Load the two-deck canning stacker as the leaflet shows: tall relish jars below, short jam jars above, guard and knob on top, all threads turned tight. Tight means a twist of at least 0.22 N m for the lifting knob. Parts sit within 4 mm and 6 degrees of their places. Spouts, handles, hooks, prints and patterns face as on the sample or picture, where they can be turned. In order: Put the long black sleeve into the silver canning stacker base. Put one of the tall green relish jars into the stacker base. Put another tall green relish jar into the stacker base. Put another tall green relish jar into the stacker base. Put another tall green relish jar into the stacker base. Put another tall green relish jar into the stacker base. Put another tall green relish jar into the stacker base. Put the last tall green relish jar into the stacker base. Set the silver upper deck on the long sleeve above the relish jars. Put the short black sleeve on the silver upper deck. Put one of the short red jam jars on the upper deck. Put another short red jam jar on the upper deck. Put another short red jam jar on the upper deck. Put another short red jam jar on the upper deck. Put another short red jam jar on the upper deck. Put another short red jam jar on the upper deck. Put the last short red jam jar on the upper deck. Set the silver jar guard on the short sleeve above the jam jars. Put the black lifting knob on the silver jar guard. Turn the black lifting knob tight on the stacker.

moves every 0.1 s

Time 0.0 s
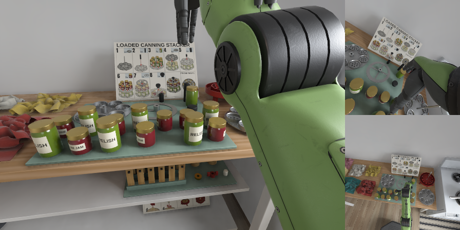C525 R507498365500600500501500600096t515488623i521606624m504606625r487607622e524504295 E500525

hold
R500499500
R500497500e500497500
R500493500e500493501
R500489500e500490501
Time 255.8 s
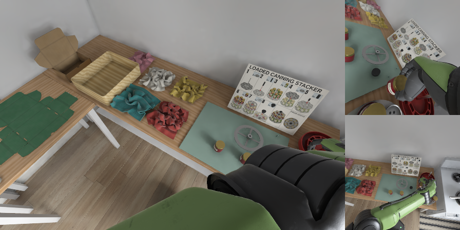C557 R662672310504600498486503599043t515517624i524575626m506575626r490543556e614580265 E475557

R519472476498483494500
R519474473497485494500
R517481473497490495500
R514489477497496496500
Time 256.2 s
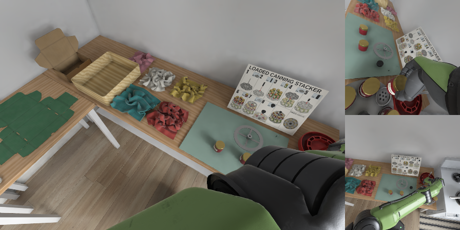C557 R670663301512599496468507594043t515517624i524575626m506575626r490543556e615577265 E475557

R508498484498501498500
R504502492499503499500
hold
R500501500
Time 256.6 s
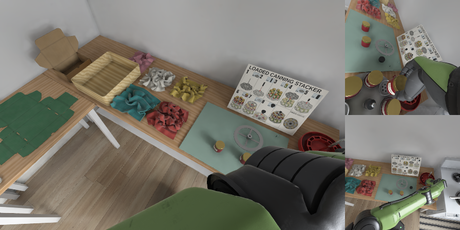C557 R673662295515599494469510594043t515517624i524575626m506575626r490543556e615578263 E475557

hold
hold
R500503502501503500500
R500507503501507501500
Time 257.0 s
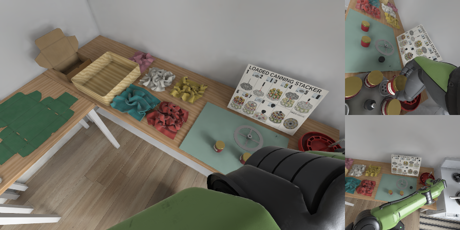C557 R673663296515599494470510595043t515517624i524575626m506575626r490543556e615578263 E475557

R499514502501511501500
R498519500501513501500
R498522500501516501500
R500522500500518500500
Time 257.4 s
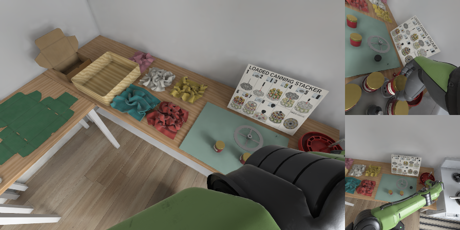C557 R672670296512599493488508599043t515517624i524575626m506575626r490543556e614581261 E475557

R501520500500517500500
R500517500500515500500
R500513501500514500500
R500510501500513500500
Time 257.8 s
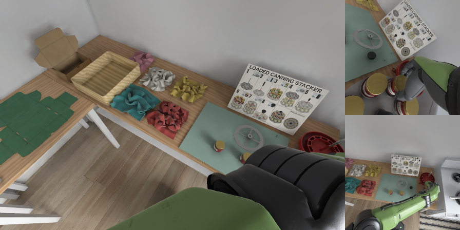C557 R672677296510599490510509599043t515517624i524575626m506575626r490543556e614583260 E475557

R501508500500512499500
R501506500500510499500
R502503499500508500500
R501502499500505500500t502514498i499493499m500493498
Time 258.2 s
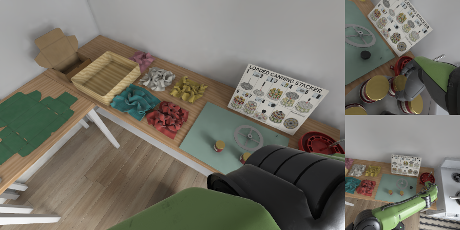C557 R673680296509599489525509596043t515517624i524575626m506575626r490543556e614583259 E475557

Rt501505500i500498500m500498500
Rt500499500i500501500m500501500
Rt500498500i500502500m500502500
Rt500497500i500503500m500503500
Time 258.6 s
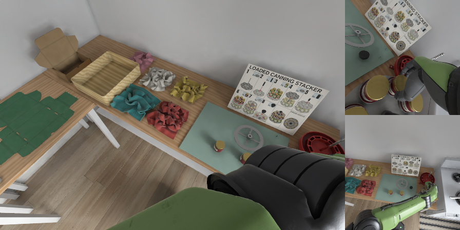C557 R673680296509599488527509596047t515515625i524577626m506577626r490543556e614583259 E475557

Rt500496500i500504500m500504500
Rt500495500i500506500m500506500r500498504
Rr500497506
Rt500498500r500497507
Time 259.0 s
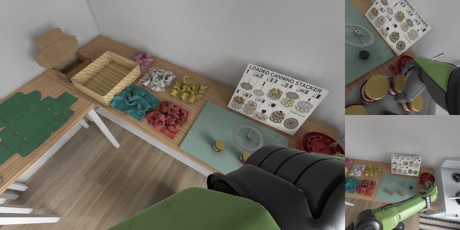C557 R673680296509599488527509596057t515511625i524583626m506582626r490541560e614583259 E475557

Rr500499506
hold
hold
hold
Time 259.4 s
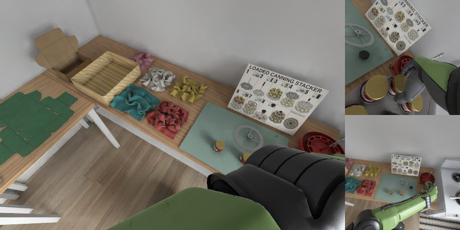C557 R673680296509599488527509596059t515510625i524584626m506583626r490540565e614583259 E475557

R499498500500496500500
R499495500500491500500
R499491500500487500500r500500501
R499487500500485500500t500499500i500501500m500501500
